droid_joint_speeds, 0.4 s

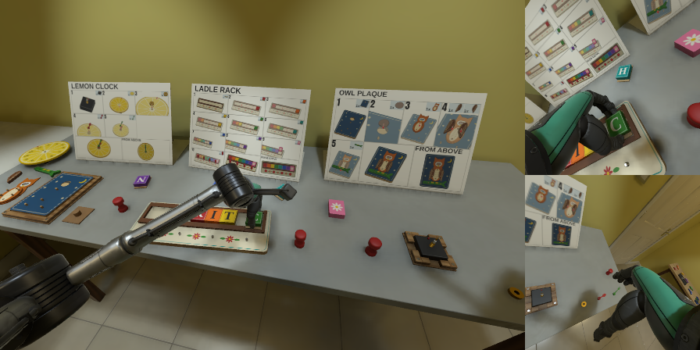R joints 115 90 -85 126 -114 101 -106, 421 -411 270, -1 0 -100, 69 -72 -1, 96, tips 15 -12 123, 21 106 124, 4 106 125, -13 107 122, -28 104 102. L joints 44 36 -48 112 23 -87 55, 518 129 35, -4 0 -100, -99 -9 4, 40, tips 15 -19 124, 24 -73 125, 7 -73 125, -10 -42 56, -22 -42 51. Torso joints 232. Base. Head 11 32. Camera 148 18 494, 76 17 -63, 20 -98 -3

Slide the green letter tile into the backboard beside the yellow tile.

[0.00, 0.00, 0.00, 0.00, 0.00, 0.00, 0.00, 0.00, 0.000, 0.000, 0.000, 0.000, 0.000, 0.000, 0.000, 0.000, 0.000, 0.000, 0.000, 0.000, 0.000, 0.000, 0.000, -0.05, 0.03, -0.02, 0.07, -0.12, 0.06, 0.06, 0.64, -0.003, 0.028, 0.004, 0.001, -0.014, 0.005, 0.000, -0.009, 0.003, 0.000, 0.000, 0.000, 0.000, 0.000, 0.000, 0.000, 0.000, 0.000, 0.000, 0.00, 0.00]
